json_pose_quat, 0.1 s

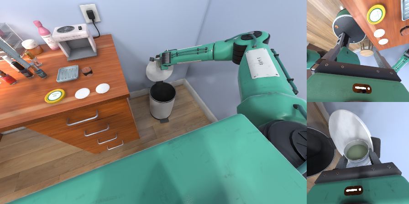R 792 -340 569, 72 -16 -67, 66 -13 74, 62. L 435 259 911, -34 -34 -88, 69 -72 1, 110. Camera 122 -25 1089, 54 -20 -82, -35 -94 0
{"right": {"position": [0.792, -0.340, 0.569], "rotation": [0.317, 0.707, 0.580, 0.252], "gripper": 0.062}, "left": {"position": [0.435, 0.259, 0.911], "rotation": [0.098, 0.900, 0.358, -0.230], "gripper": 0.110}}

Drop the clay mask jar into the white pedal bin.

{"right": {"position": [0.785, -0.340, 0.566], "rotation": [0.310, 0.710, 0.582, 0.247], "gripper": 0.052}}
